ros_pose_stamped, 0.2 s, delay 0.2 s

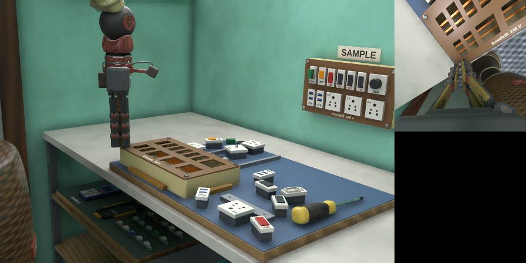R 385 266 82, 1 1 -100, -15 -99 -1, 7. Camera 304 -818 380, 24 94 -25, 97 -24 2
pose: {position: {x: 0.3851, y: 0.2661, z: 0.0823}, orientation: {x: -0.997, y: 0.077, z: -0.003, w: 0.003}}
gripper: {position: 0.0071}

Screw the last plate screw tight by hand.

pose: {position: {x: 0.3868, y: 0.2688, z: 0.0816}, orientation: {x: -0.956, y: 0.295, z: -0.003, w: 0.004}}
gripper: {position: 0.0000}
